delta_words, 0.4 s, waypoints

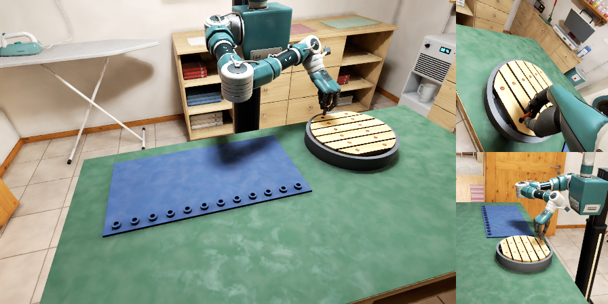R 346 480 881, 0 100 0, 64 0 -77, 4, tips 15 36 124, 23 58 125, 7 54 125, -10 41 61, -22 40 55. Base. Camera 586, -2 61 79, 100 4 0

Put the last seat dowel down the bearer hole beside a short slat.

R left 6 tipaway 3 tipright 6 close 4t500504499i500499500m500499500r500500501l500499500 B499500500
